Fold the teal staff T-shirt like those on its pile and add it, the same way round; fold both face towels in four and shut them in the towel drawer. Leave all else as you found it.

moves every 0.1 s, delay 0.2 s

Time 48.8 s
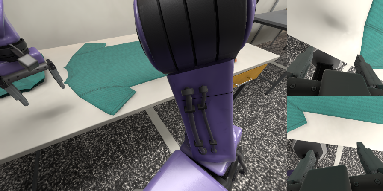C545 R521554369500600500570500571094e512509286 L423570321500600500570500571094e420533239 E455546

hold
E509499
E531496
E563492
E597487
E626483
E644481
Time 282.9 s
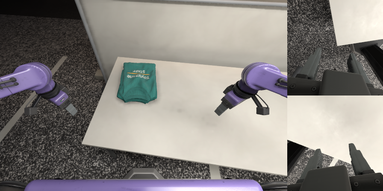C554 R591625320500600500588500548060e632555249 L416625320500600500588500452060e371552251 E500554

B500500483
B500500476
R501500499e502506498 B500500470
Re502506498 B500500464
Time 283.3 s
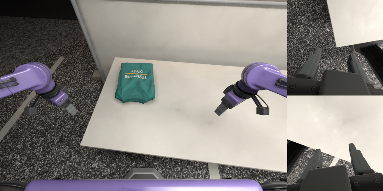C554 R591625320500600500588500548060e632555250 L416625320500600500588500452060e371552250 E500554

R501500499 L501500500 B500500458
B500500452
Re501506500 B500500447
B500500441
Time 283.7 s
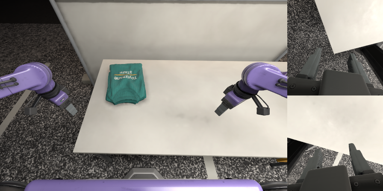C554 R591625320500600500588500548060e632556248 L416625320500600500588500452060e371552252 E500554

B500500436
R501500499 L501499500 B500500431
B500500428
B500500424
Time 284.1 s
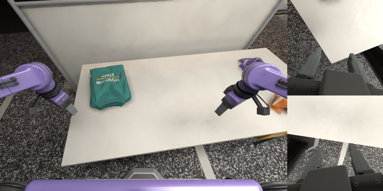C554 R591625320500600500588500548060e632557251 L416625320500600500588500452060e370552248 E500554

B500500420
Re501504500 L500500500 B500500417
R501500500500501500500 B500500414
B500500413
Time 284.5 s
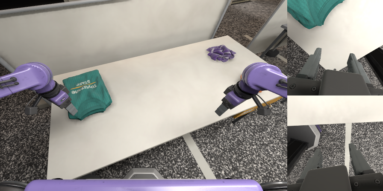C554 R591625320500600500588500548060e633558248 L416625320500600500588500452060e371552252 E500554

L501500500 B500500411
B500500410
B500500409
B500500409
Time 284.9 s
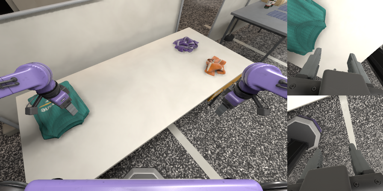C554 R591625320500600500588500547060e632559252 L416625320500600500588500452060e370552248 E500554

B500500410
B500500411
B500500413
B500500415
